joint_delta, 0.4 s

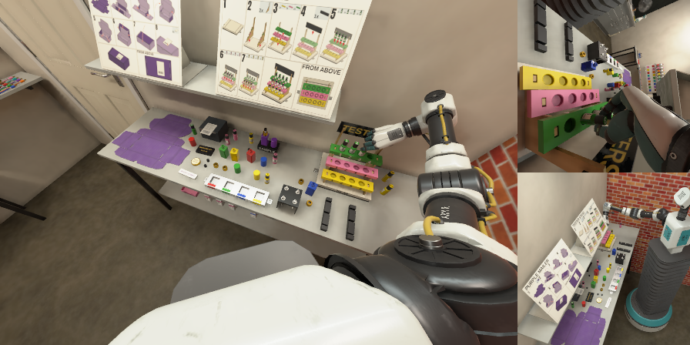R joints 33 58 52 92 -100 -133, 432 -572 182, 51 6 -86, -14 99 -1, 9, tips 15 29 124, 16 61 126, 7 45 63, -10 43 55, -22 42 51. Torso joints 439. Base. Head -14 55. Camera 61 -24 711, 55 -14 -82, -24 -97 0

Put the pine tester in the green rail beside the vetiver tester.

R500500500500500500511t500494500i499509499m500499507r500499505l500499503 B500500500
